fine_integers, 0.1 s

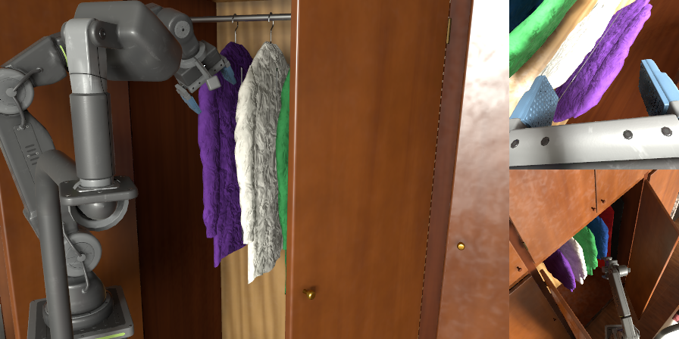R 317 82 1341, 53 43 -73, -80 -2 -60, 94. Camera -9 -923 1417, 38 89 -24, 92 -39 0
31738,8197,134144,-18360,15473,-1828,9400

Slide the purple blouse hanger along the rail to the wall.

32684,10841,135257,-21415,11651,-3372,9400
